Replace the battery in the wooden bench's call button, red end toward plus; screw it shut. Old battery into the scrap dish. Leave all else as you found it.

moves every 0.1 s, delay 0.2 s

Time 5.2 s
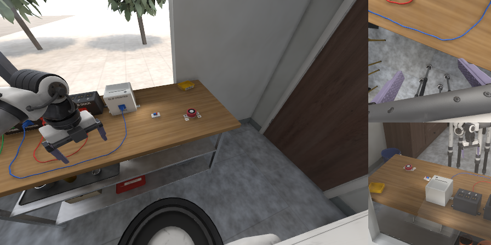C545 R416594309487599498559509580110e415549221

hold
B504499497
B516496488
B531492476
B545488465
B553485458
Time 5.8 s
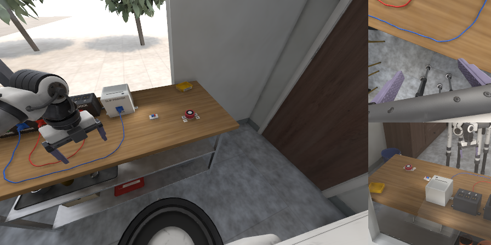C545 R416594309487599499559509581110e415549217

B556484456
B553485459
B545487465
B532491475
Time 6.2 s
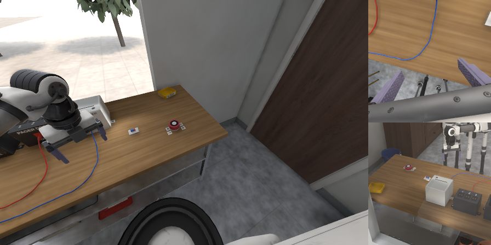C545 R416594309487599498559509580110e415549220

B516495486
hold
hold
hold
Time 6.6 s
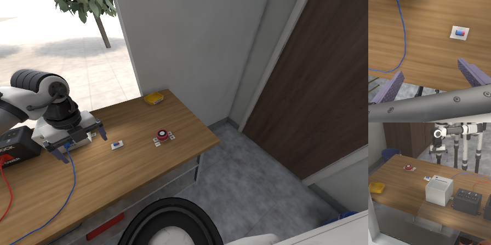C545 R416594309486599498559509580110e415549221

hold
hold
hold
R510500509504506501468
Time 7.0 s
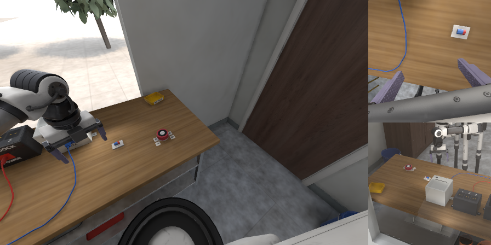C545 R416594309487599498559509580110e415549221

R522500520507513503500
R533500529510520505500e494507511
R539501534511524506500e494505517
R543503536510525506500e493504523
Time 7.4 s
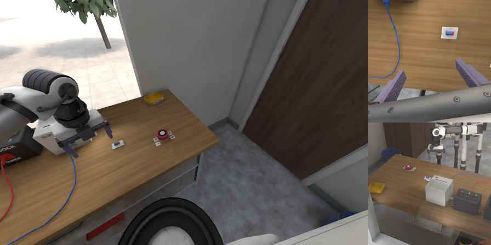C545 R426594318483598513574505567080e414551223

R543504536507525506500e493502531
R543507535503525505500e494500539
R543510533499524503500e496499546
R543514532495523501500e499498553
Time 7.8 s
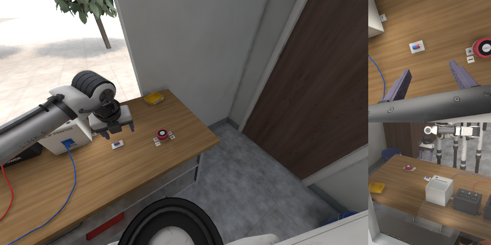C545 R442595332482595526591507540078e411552237

R543518530490523499500e502500559
R541521527485522496500e506505564
R538523523483521494500e509511563
R530520518484516493500e509513551
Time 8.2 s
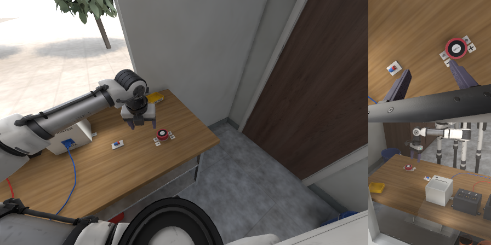C545 R462604346492599514600508502078e412552262

R521514512488511494500e508511536
R511507506494506497500
hold
hold
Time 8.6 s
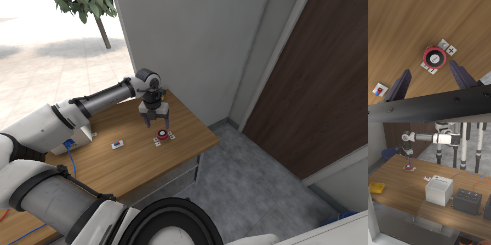C545 R470610350500600500599500487078e415556278

hold
R500500500
hold
R501502500500502500491
R502506500500505500500
R503511500500509500500
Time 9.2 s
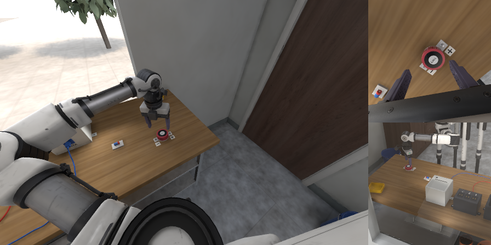C545 R470610350500600500599500487078e415557278

R504515499500513499500
R504518499500514499500e499511503
R504520500500513500500
R503520500500509500500
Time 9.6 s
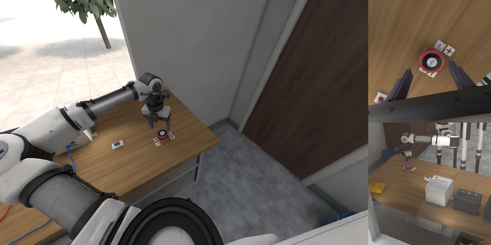C545 R472616350500600500595500470069e414561279

R501519500500504500500
R500515500
hold
hold
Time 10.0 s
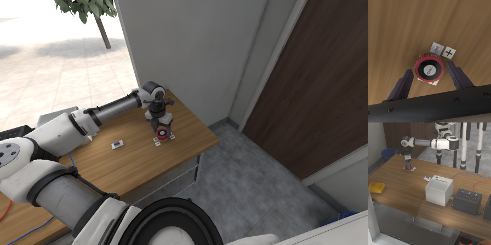C545 R472623350500600500592500462069e414565280

hold
R500500500500500500475
hold
hold
hold
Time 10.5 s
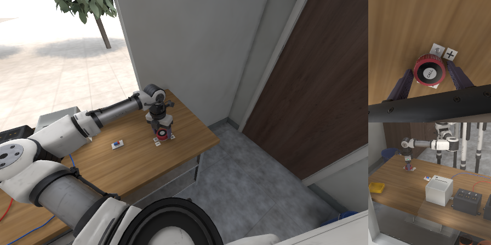C545 R472624350500600500592500462068e414565281

hold
hold
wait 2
R499500500500478500500e501493499
R499500500500456500500
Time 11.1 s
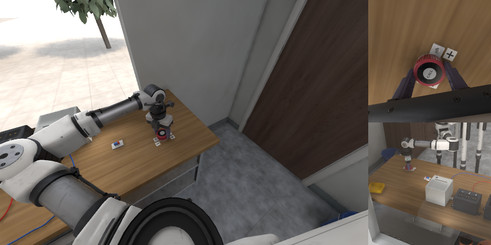C545 R473624350500600500592500462057e414565281

R499500500500446500500e502488498
R499500500499446501500
R499500500499446501500e504485500
R499500500499446500500
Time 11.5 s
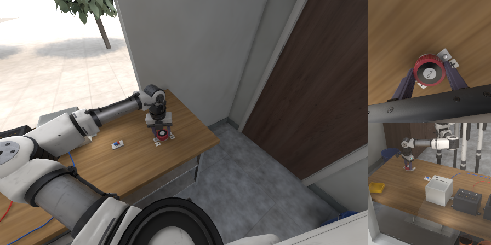C545 R472624350500600500595500530057e415561280

R499500500499446501500e504484499
R499500500499446501500
R499500500499446501500
R499500500499447501500e501499501
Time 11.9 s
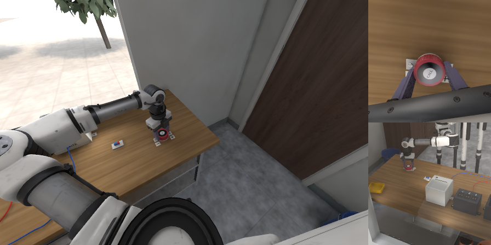C545 R473624350501600501537499593057e416556279

R499500499498447501500
R499500499498446500500
R499500499498446500500e500500501
R499500499498446500500
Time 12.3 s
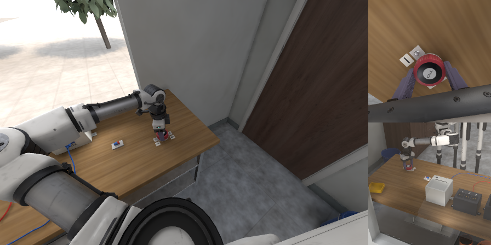C545 R472624350500600501461499592057e416554279

R499500499498447500500
R499500499498447500500e501500502
R499500499498446499500e500504502
R499500499498446499500
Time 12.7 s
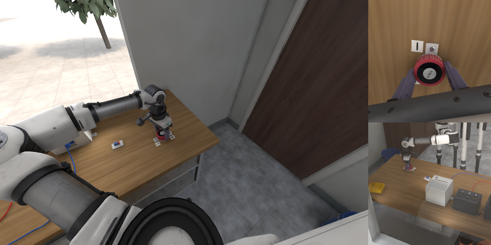C545 R472624350499600501407499538057e416554279

R500500499499446499500e499503500
R500500500499446499500e498507501
R499500500499447499500
R499500500500447499500
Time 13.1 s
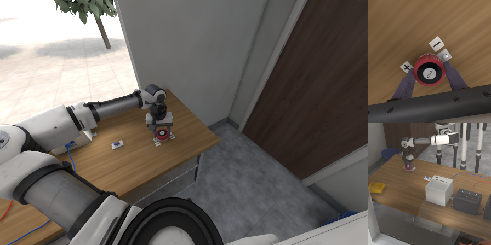C545 R473624350499600500408499461057e417554280

R499500500500446499500e498503498
R499500500500446500500
R499500500500446500500e500499499
R499500500500446500500e498505499
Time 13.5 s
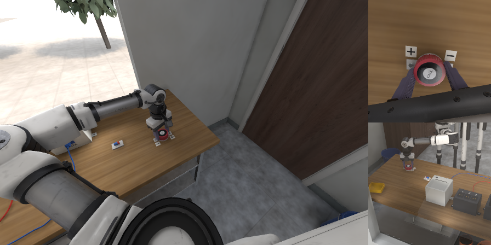C545 R473624350500600500453500411057e417554280

R499500500500446500500
R499500500500450500510
R499500500500468500500
hold
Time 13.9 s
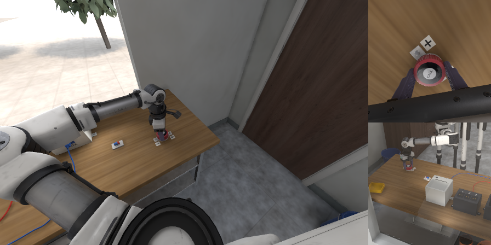C545 R473623350500600500528500404057e417553279

hold
hold
hold
hold
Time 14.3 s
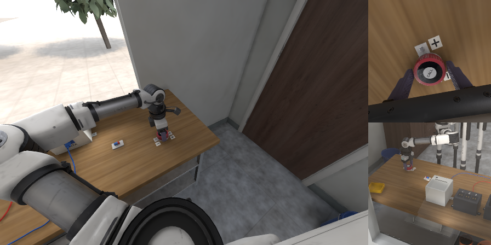C545 R472623350500600500538500407067e417553279

hold
R501500500500522500500
R501500500500544500500e497511502
R500500500500554500500
R500499500500554500500e497512502
R500500500500554500500
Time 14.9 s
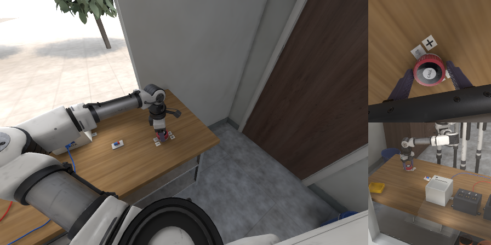C545 R472624350500600500498500400067e416557279

R500500500501554500500e497513501
R500500500500554499500e497511500
R500500500500554500500
R500500500500555500500e498512502
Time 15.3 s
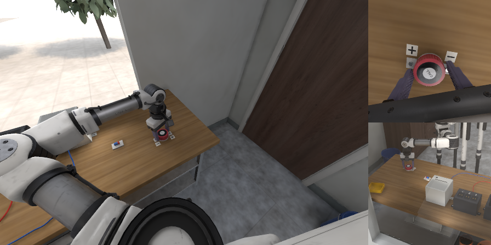C545 R472623350500600500427500431067e414562280

R500500500500555500500
R500500500500554500500e499510502
R500501500501554500500e499507500
R500500500501554500500
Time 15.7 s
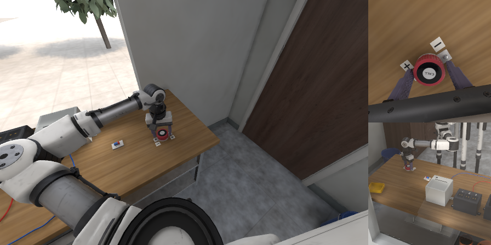C545 R472623350500600500400500504067e414567281

R500500500500554500500e498509500
R500500500500554500500
R500500500500554500500e499509501
R500500500500554500500
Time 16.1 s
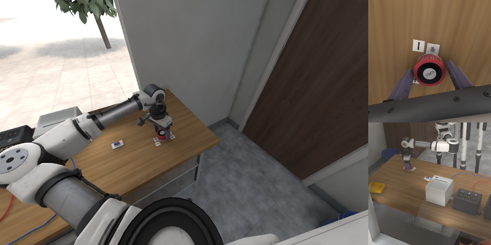C545 R472623350500600500433500574067e413571281

R500500500500555500500e499506500
R500500500500555500500
R500500500500551500500e500504501
R500500500500532499500
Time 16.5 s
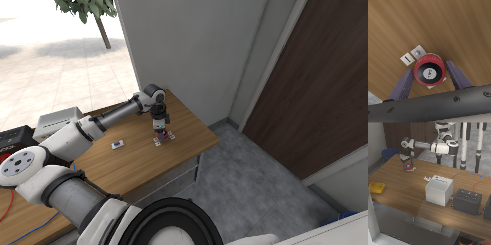C545 R472623350500600500516500599067e413574282

R500500500
hold
R500500500500500500477
hold
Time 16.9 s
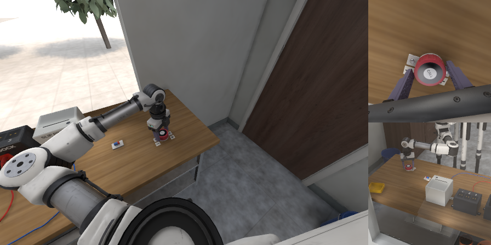C545 R472623350500600500543500590067e413575282

hold
hold
hold
R500500500
R500500500500496500500
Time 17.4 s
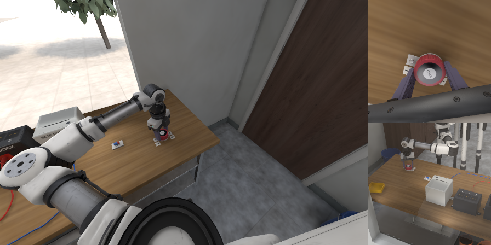C545 R472623350500600500543500590057e413575282

R500500500500478500500
R500500500500458501500e500493499
R500500500500448501500
R500500500499446500500e500490498
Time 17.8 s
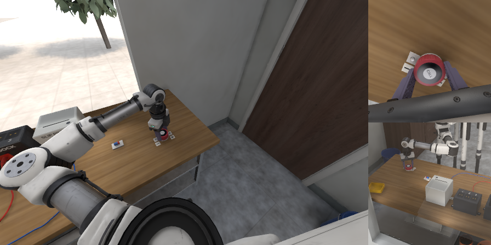C545 R472623350500600500503500600057e413574282

R500500500499446500500
R500500500499446500500
R500500500499445500500e501492500
R500500500499445500500
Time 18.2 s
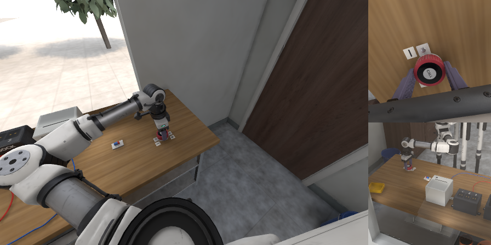C545 R472623350500600501439500579057e413571281

R500500500499446500500e502489500
R500500500499446500500
R500500500499446500500e502489500
R500500500499446500500
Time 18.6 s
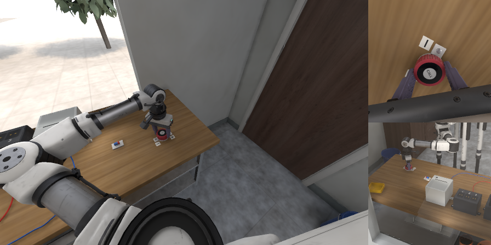C545 R472623350500600501401500512057e414567280

R499500500499445499500e502487498
R499500500499445499500
R499500500499446500500
R499500500499446500500e502488498
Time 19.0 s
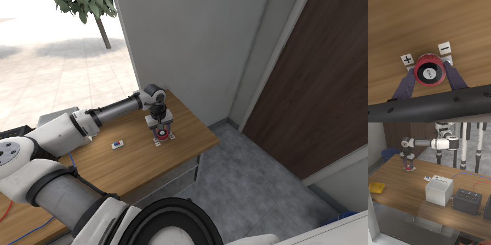C545 R472623350500600500422500437057e414562280

R499500500499445500500
R499500500499445500500
R499500500499446500500e504485498
R499500500499449500511
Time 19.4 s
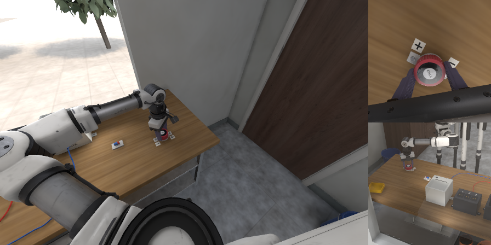C545 R473623350500600500500500400057e416557280

R499500499499467500500
hold
hold
hold
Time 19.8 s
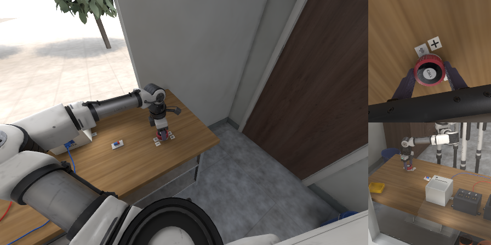C545 R473623350500600501538500408057e417553279

hold
R500500500500500500500
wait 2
R500500501500523500500
R500500501500547500500e497512503
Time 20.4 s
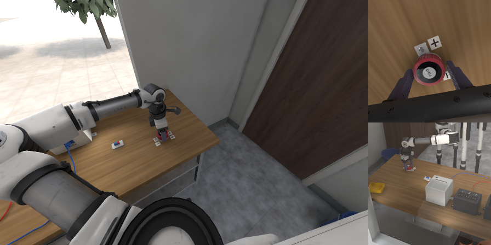C545 R472623350500600500538500408068e417553279

R500501500500557500500
R500500500501557500500e496513500
R501500500500557499500
R500500500500557500500e497512501
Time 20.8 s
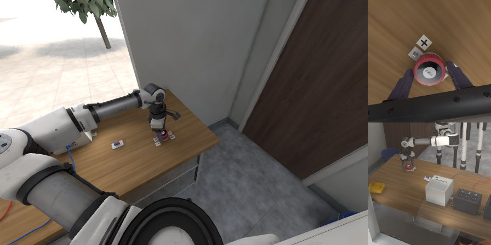C545 R472623350500600500465500406068e415559280

R500500500500557500500
R500500500500557500500e498511502
R500500500500557500500
R500500500500557500500e498510501
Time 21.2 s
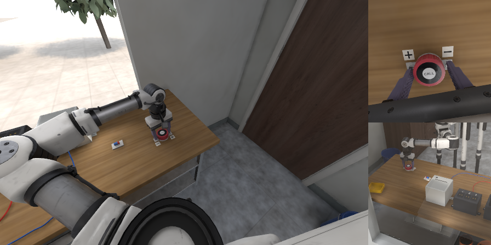C545 R472623350500600500412500453068e414564280

R500500500500557500500
R500500500501557499500e499508500
R500500500501557499500
R500500500500557500500
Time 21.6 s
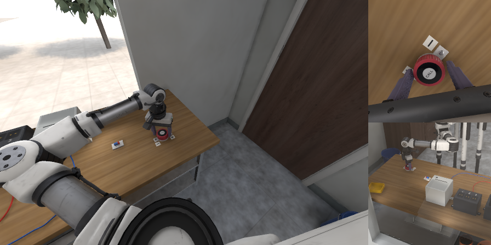C545 R472623350500600500410500544068e413569281

R500501500500557500500e501509504
R500500500500554500500
R500500500501534500500
R500500500501513500500
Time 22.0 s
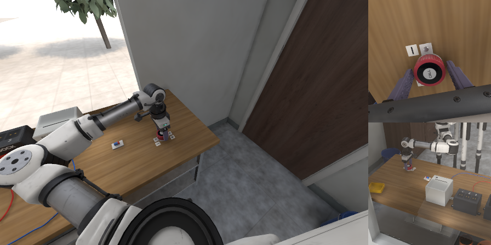C545 R472623350500600499470501596068e413573282

R500500500500502500500
R500500500500500500477
hold
hold
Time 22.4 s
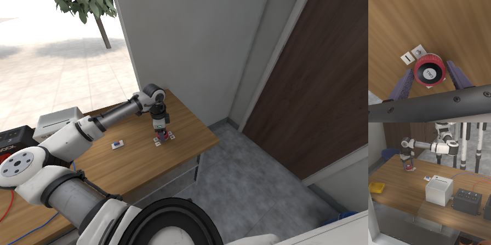C545 R472623350500600500482500598068e413574282

hold
R500500500500496500500
R500500500499476500500e500493499
R500500500499455500500
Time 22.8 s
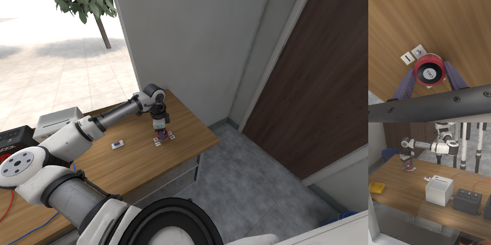C545 R472623350500600500480500598057e413574282

R500500500499445500500
R500500500499443500500e501489499
R500500500499443500500
R500500500499443500500
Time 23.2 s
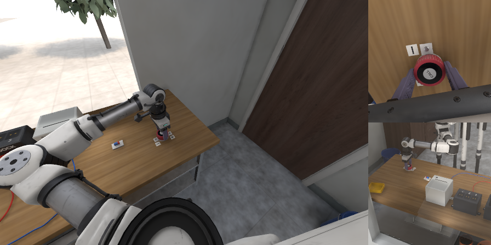C545 R472623350500600501420500560057e413570281

R500500500499443500500e502490500
R500500500499443500500
R499500500499443500500e502486498
R499499500499443500500
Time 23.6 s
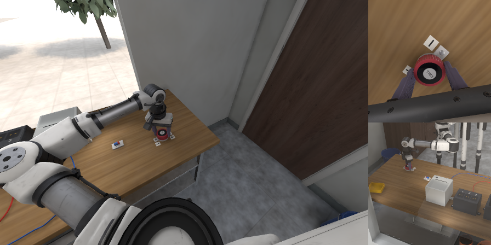C545 R473623350500600501402500481057e414566280

R499499500499442500500e503486499
R499499500499442500500
R499498500499443500500e503485498
R499498500499443500500
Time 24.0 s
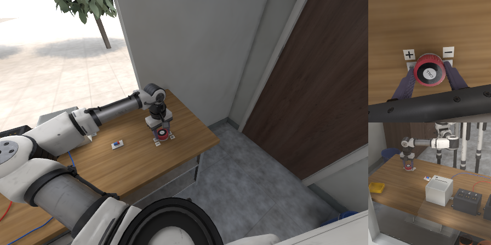C545 R473623350500600500440500420057e415560280

R499498500499443500500e505483499
R499498500499447500500
R499498499499466500500
R499499500499487500500
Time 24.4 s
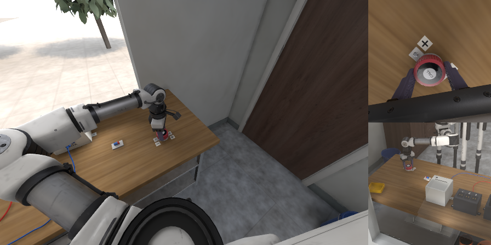C545 R473623350500600500527500404057e416554279

hold
hold
R499487500
R497476504500502500500
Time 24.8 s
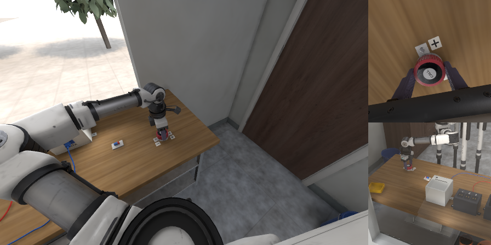C545 R472622350500600500538500408057e417553279

R490478518501506500500e505494505
R481488534500511500500e506502515
R474497544500514500500e507509523
R474503546501514500500e507514525
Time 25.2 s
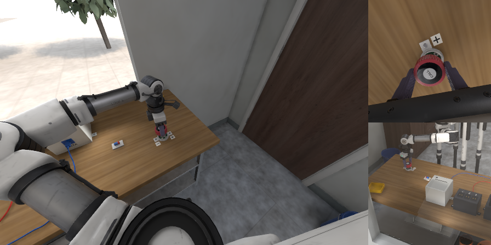C545 R469615355500600500533500406057e418551282

R480516535501511501500e505517521
R488528521501507501500e502518514
R495527509e500514507
R499518503500501500517e499509502
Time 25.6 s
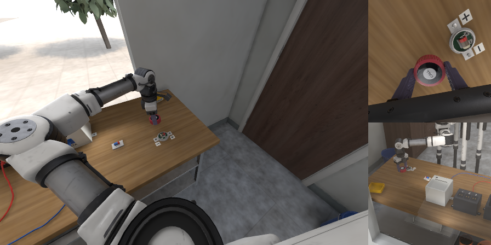C545 R460621372500600500515500401057e421558290

R500509500
hold
hold
hold
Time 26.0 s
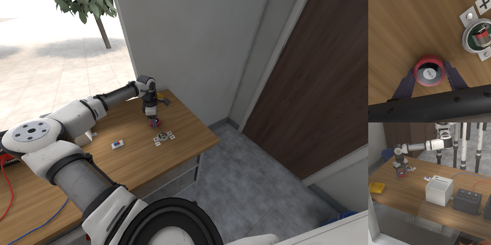C545 R459625373500600499514499401074e420560291

hold
R500488500
R501477498501499500500
R506473489500494500500
